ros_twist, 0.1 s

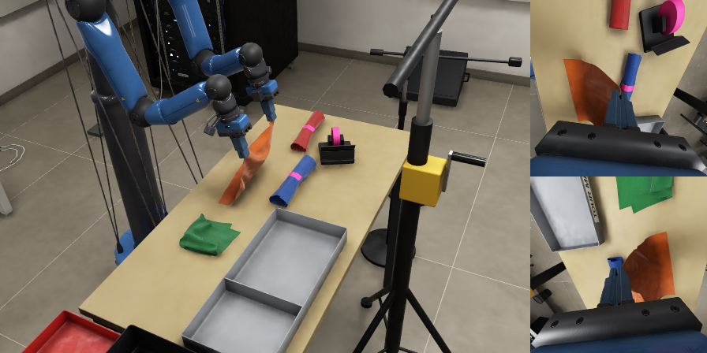R 549 -185 220, 27 2 -96, -96 1 -27, 2. L 527 44 216, 28 0 -96, 96 -1 28, 2. Base. Camera 1289 -1346 1165, -40 69 -60, 89 46 -6

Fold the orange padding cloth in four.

right_twist: {linear: {x: -0.010, y: 0.005, z: 0.085}, angular: {x: -0.01, y: -0.16, z: 0.02}}
right_gripper: {position: 0.000}
left_twist: {linear: {x: 0.012, y: 0.015, z: 0.091}, angular: {x: -0.05, y: -0.15, z: -0.02}}
left_gripper: {position: 0.000}
cmd_vel: {linear: {x: 0.000, y: 0.000}, angular: {z: 0.00}}
